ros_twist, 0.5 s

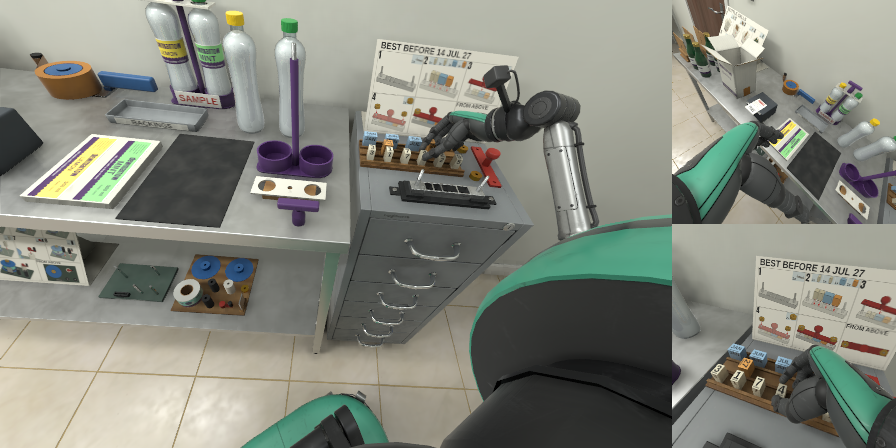R 467 -500 906, 28 45 -85, 85 -53 0, 9, tips 15 31 125, 16 65 125, 6 44 75, -10 40 67, -21 39 60. L 491 172 1191, 11 -72 -68, -88 -38 27, 96, tips 15 12 123, 21 -106 124, 4 -106 125, -13 -107 122, -28 -104 102. Base. Head -31 40. Camera 159 -44 1221, 51 -39 -76, -50 -86 10

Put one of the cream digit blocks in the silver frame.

right_twist: {linear: {x: -0.001, y: 0.001, z: -0.006}, angular: {x: 0.00, y: 0.00, z: 0.00}}
right_gripper: {position: 0.000}
right_thumb: {thumb_x: 0.003, thumb_y: 0.027, thumb_z: -0.009}
right_index: {index_x: 0.003, index_y: -0.025, index_z: -0.007}
right_middle: {middle_x: 0.001, middle_y: 0.000, middle_z: -0.006}
right_ring: {ring_x: 0.000, ring_y: 0.000, ring_z: -0.007}
right_little: {little_x: 0.001, little_y: 0.000, little_z: -0.006}
left_twist: {linear: {x: 0.000, y: 0.000, z: 0.000}, angular: {x: 0.00, y: 0.00, z: 0.00}}
left_gripper: {position: 0.096}
left_thumb: {thumb_x: 0.000, thumb_y: 0.000, thumb_z: 0.000}
left_index: {index_x: 0.000, index_y: 0.000, index_z: 0.000}
left_middle: {middle_x: 0.000, middle_y: 0.000, middle_z: 0.000}
left_ring: {ring_x: 0.000, ring_y: 0.000, ring_z: 0.000}
left_little: {little_x: 0.000, little_y: 0.000, little_z: 0.000}
cmd_vel: {linear: {x: 0.000, y: 0.000}, angular: {z: 0.000}}
head: {pan: 0.00, tilt: 0.00}
